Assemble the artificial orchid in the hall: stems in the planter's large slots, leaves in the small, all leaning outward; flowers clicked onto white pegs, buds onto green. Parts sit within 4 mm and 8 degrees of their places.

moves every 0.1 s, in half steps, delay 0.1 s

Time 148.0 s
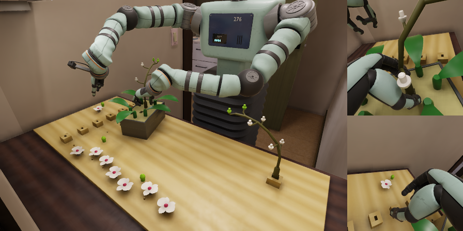C530 R420573434463593504501496600017t513519605i512561605m506536562e454508474 L468590440501588547600502495037t513486604i520435605m505436605e563556403

L508454469499502498500
L511446453496506495500
L522448433495508491500
L533456420495510489500
L542466415495512491500
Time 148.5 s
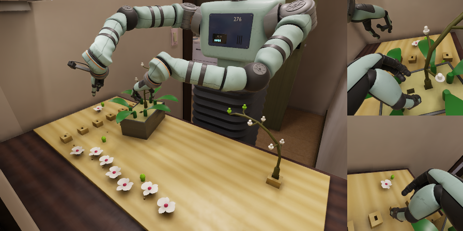C530 R420573434463593504501496600017t513519605i512561605m506536562e454508474 L472578427507589545599497490037t513486604i520436606m505436605e564548396

L548474413495512491500
L550482413497512490500
L552490414497512490500
L555494416498512492500
L559498416500512492500
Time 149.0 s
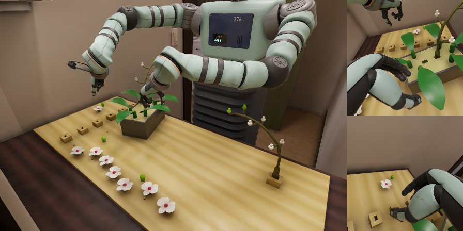C530 R420573434462593504501496600017t513519605i512561605m506536562e454508474 L485574403519589540597488480037t513486604i520436606m505436605e570542385

L562504420500512492500
L565506423500512494500
L568510424500512494500
L571512428502514493500
L574514431503514495500
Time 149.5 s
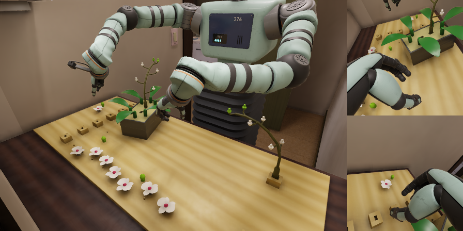C530 R420573434462593504501496600017t513519605i512561605m506536562e454508474 L502576380529588538593483469037t513486604i520436606m505436605e579539378

L574516433503514497500
L577516436503514497500
L581516441505514496500
L582518445506514498500
L585520449506516498500
